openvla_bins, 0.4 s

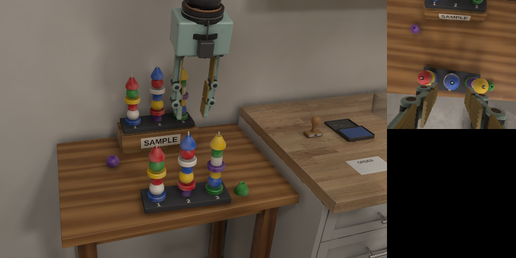R -4 -54 973, -9 78 62, 97 -7 24, 54. Base. Camera 720, 5 -88 -47

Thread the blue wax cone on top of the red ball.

137 126 92 128 128 128 78 128 128 128
